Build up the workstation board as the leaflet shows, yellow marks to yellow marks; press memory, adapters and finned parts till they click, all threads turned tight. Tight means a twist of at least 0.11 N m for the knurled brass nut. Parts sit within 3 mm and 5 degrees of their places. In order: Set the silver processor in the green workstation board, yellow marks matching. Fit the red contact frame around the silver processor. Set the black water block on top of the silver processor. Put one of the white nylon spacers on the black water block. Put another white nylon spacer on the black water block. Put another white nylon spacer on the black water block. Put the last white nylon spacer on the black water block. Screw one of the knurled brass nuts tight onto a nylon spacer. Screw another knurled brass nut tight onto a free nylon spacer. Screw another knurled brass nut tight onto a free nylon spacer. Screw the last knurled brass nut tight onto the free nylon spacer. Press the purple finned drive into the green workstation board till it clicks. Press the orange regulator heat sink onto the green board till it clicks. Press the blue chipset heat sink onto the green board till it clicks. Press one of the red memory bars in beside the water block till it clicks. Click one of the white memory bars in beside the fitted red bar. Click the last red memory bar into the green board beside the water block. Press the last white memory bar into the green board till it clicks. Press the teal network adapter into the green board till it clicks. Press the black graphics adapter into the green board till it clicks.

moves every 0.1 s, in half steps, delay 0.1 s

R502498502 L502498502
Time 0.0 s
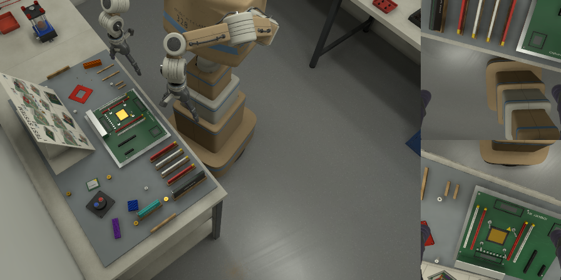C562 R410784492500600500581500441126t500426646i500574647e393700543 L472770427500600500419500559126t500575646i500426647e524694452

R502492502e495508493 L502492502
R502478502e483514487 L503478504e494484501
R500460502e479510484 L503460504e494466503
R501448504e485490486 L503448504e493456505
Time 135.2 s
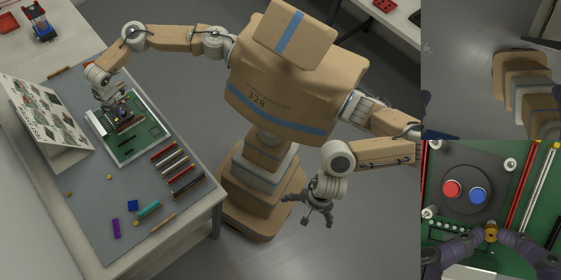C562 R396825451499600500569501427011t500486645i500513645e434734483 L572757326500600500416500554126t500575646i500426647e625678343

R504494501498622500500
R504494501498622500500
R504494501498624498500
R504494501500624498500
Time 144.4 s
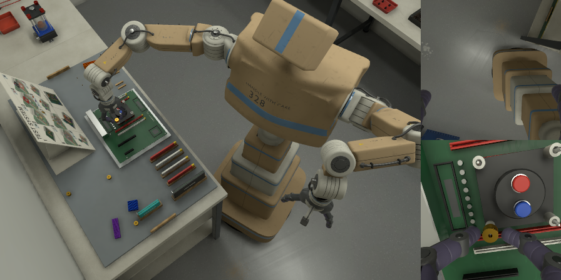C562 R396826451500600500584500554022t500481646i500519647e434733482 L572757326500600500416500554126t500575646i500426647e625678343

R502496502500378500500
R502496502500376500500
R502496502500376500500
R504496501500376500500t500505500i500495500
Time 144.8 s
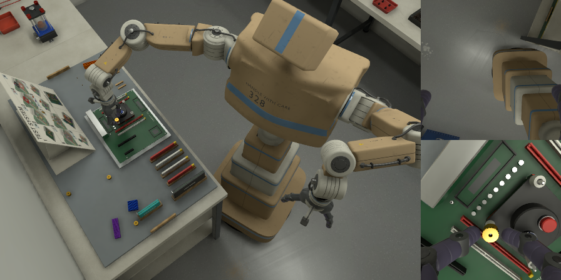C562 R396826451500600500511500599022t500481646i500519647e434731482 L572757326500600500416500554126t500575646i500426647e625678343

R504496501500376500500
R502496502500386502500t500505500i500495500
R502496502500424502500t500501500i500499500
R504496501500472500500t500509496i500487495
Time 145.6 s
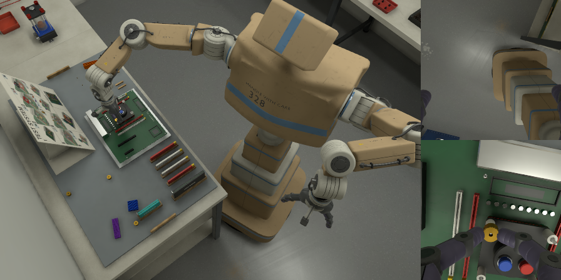C562 R396826451500600500429500571012t500486646i500514646e434729481 L572757326500600500416500554126t500575646i500426647e625678343

R502494500500550500500t500518492i500475488e498496490
R502494500500596500500t500521490i500472485
R502494500500620500500t500523489i500469483
R504494501500624500500
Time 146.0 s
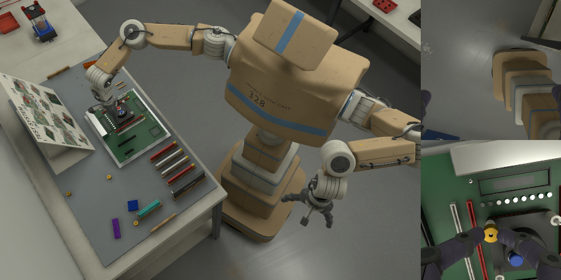C562 R396826451500600500468500595011t500486645i500513646e434729481 L572757326500600500416500554126t500575646i500426647e625678343

R504494501500624502500
R502496502500624502500
R502496502500624500500
R504494501500622500500
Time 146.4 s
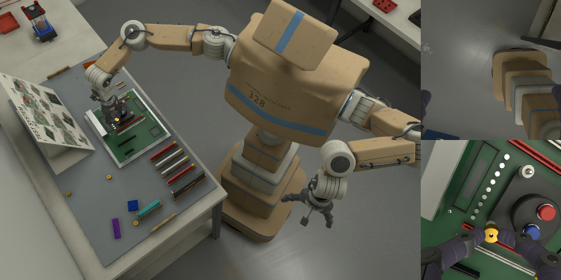C562 R396826451499600500553500585011t500487645i500514646e434731482 L572757326500600500416500554126t500575646i500426647e625678343

R504494501500622500500
R504494501500624500500
R504494501500626500500
R504494501500622500500e499502492
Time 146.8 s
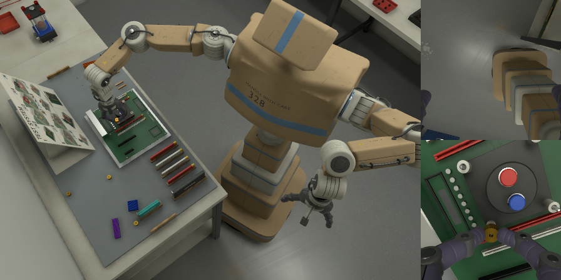C562 R396826451500600500599500512011t500487646i500514646e434733482 L572757326500600500416500554126t500575646i500426647e625678343

R504494501500626500500
R504494499500626500500
R504496499500622500500
R504496499498622500500
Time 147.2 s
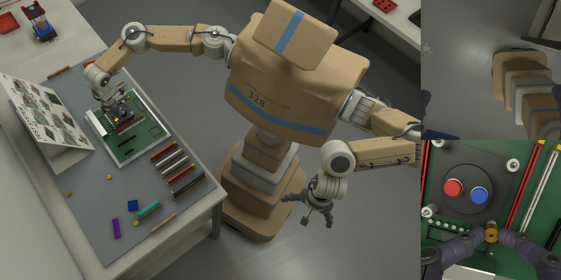C562 R396826451500600501572500430011t500487645i500514646e434734482 L572757326500600500416500554126t500575646i500426647e625678343

R504494501498624500500
R502494502500624500500
R502494500500624500500
R504494499500622500500
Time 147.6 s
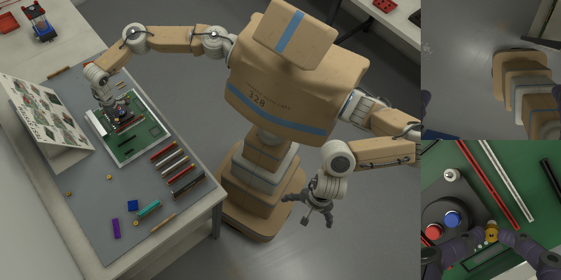C562 R396826451500600500491500400011t500487645i500514646e434736483 L572757326500600500416500554126t500575646i500426647e625678343

R504494499500624500500e501500496
R502496500500622500500
R502494500500624500500
R502494502498624500500
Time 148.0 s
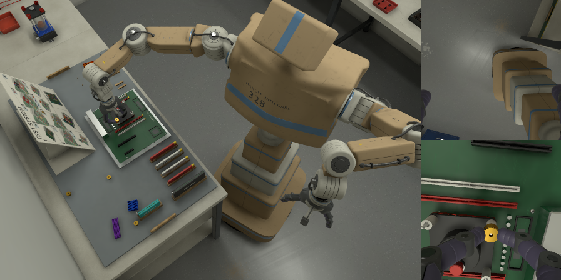C562 R396826451500600500417500445011t500486646i500513646e434737482 L573757326500600500416500554126t500575646i500426647e625679343

R502494502498624502500
R502494502500614502500t500517492i500476488
R502494502500576500500t500506498i500491497
R502496502500526500500t500499500i500501500
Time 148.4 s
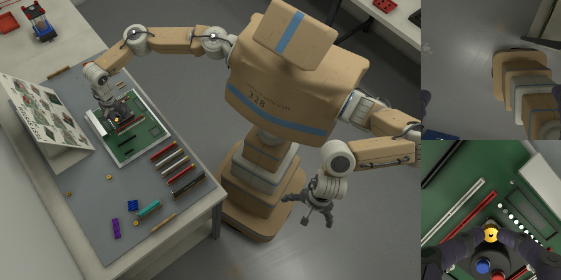C562 R396826451500600500403500524011t500486646i500513646e435739483 L572757326500600500416500554126t500575646i500426647e625679343

R504496501500460500500t500497500i500503500
R504496501500406500500t500497500i500504500
R504496501500378500500
R502496502500378500500e498490490
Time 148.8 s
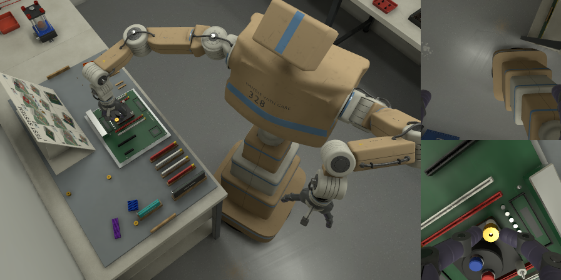C562 R396826451500600500401500487018t500482646i500517646e434738483 L572757326500600500416500554126t500575646i500426647e625679343

R502496500500376500500t500499500
R504496499500378502500
R504498501500374502500t500499500
R504496501500376500500i500501500
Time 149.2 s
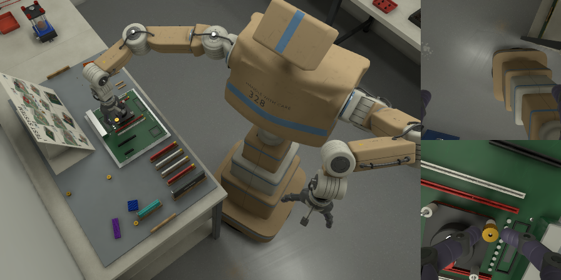C562 R396826451500600500448500414020t500481646i500518646e434737483 L572757326500600500416500554126t500575646i500426647e625678343

R504496501500378500500
R504496501500374500500
R502496502500374500500
R502496500500376500500e498488488
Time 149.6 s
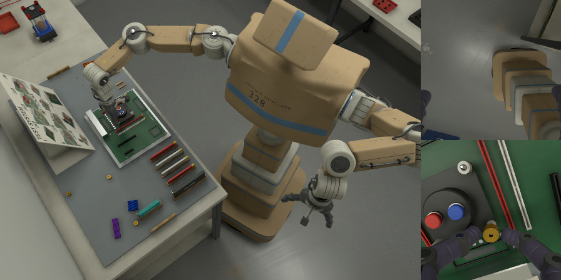C562 R396826451500600500534500406022t500481646i500519646e434736483 L572757326500600500416500554126t500575646i500426647e625678343

R502496500500376502500
R504496501500376502500
R505498503500376500500
R504496501500378500500
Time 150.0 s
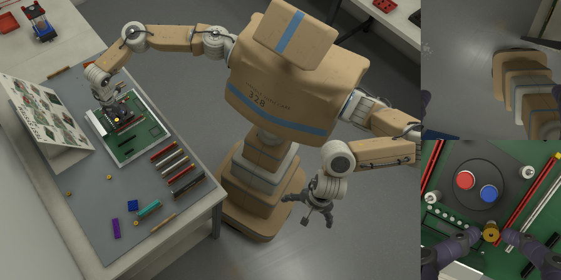C562 R396826451500600500595500468022t500481646i500519646e434734482 L573757326500600500416500554126t500575646i500426647e625678343

R502496500500378502500
R502496500500378502500
R504496501500374500500
R504496501500376500500
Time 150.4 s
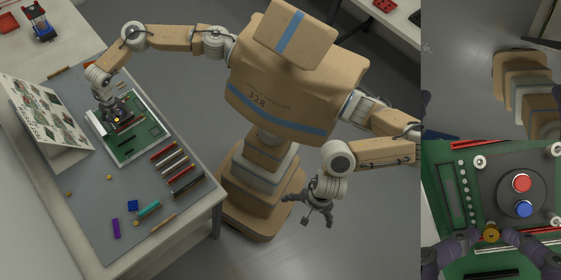C562 R396826451500600500584500554022t500481646i500519646e434733482 L572757326500600500416500554126t500575646i500426647e625678343

R502496502500378500500
R502496500500378500500e500488488
R502496500500376500500
R504496501500376502500t500506500i500496500
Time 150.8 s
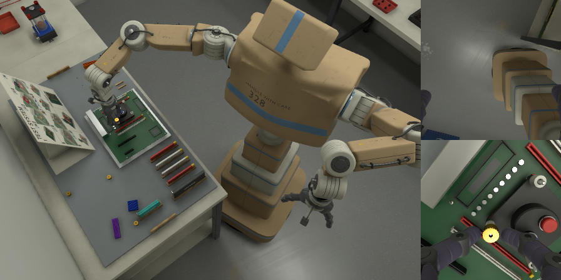C562 R396826451500600500512500599022t500481646i500519646e434731481 L572757326500600500416500554126t500575646i500426647e625678343

R504496501500374502500
R502496502500382500500i500496500
R502496502500424500500t500501499i500495500
Rt500510496i500488496
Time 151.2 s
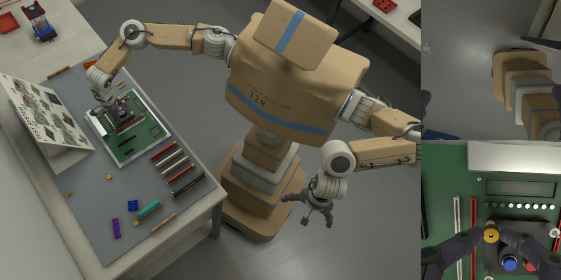C562 R396826451500600500434500575015t500485647i500516647e434729481 L573757326500600500416500554126t500575646i500426647e625678343

Rt500518492i500477489
Rt500525487i500468481
R504496501500508500500t500524488i500470483
R504496501500550500500
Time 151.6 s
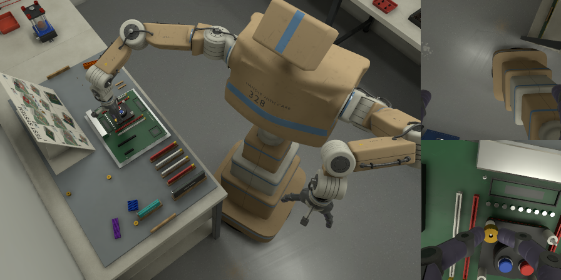C562 R396826451500600500430500572011t500486646i500514646e434729481 L572757326500600500416500554126t500575646i500426647e625678343

R503494504500594500500t500521490i500473486
R505494503500620500500t500519491i500476488
R505496503500622500500t500521490i500473486
R505496503500626500500t500523488i500470483
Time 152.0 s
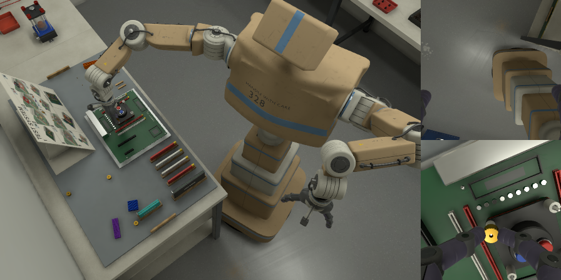C562 R396826451500600500490500599011t500487646i500514646e434731481 L572757326500600500416500554126t500575646i500426647e625678343

R504494501500624500500t500524487i500469482e497502493
R504494501500624500500t500524488
R504494501500624500500
R504496501500624498500
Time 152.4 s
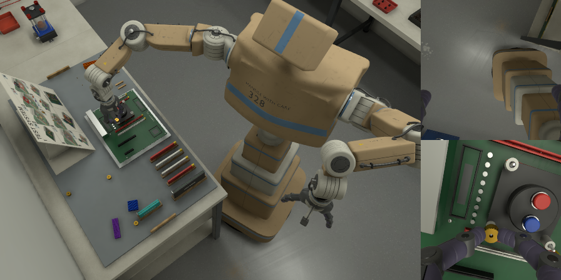C562 R396826451500600500572500570011t500487646i500514646e434732482 L572757326500600500416500554126t500575646i500426647e625678343

R506496501500624498500
R506494501502624500500
R504494501502620500500
R504494499500598500500
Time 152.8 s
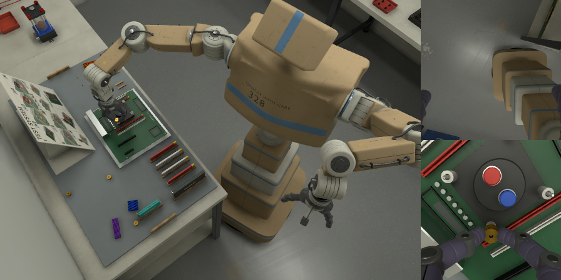C562 R396826451500600500599500487011t500487646i500514646e434734482 L572757326500600500416500554126t500575646i500426647e625678343

R504494499500576500500t500523488i500470483
R504496499500564500500t500520490i500473486
R504494499500562500500t500514494i500482492
R504494499500562500500t500511496i500487495
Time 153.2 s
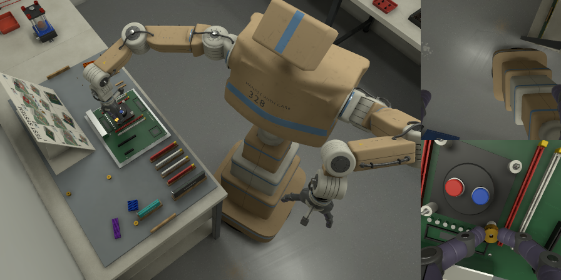C562 R396826451500600500577500436011t500487646i500514646e434735482 L573757326500600500416500554126t500575646i500426647e625678343

R504496499500562500500
R504496499500562500500i500486494
R504496501500562500500t500513495i500485494e499498494
R504496501500562500500t500511496i500487495
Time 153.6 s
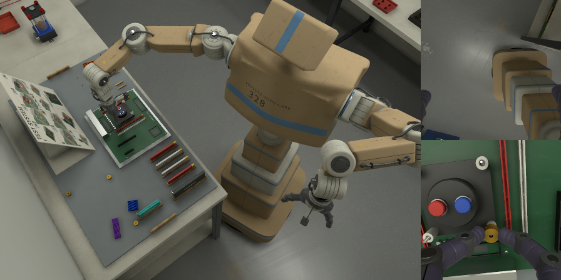C562 R396826451501600500542500409012t500486646i500514646e434736482 L573757326500600500416500554126t500575646i500426647e625678343

R502496500500564500500
R504496499500564500500
R504496499500562500500t500510496i500488495
R502496502500562500500i500487495
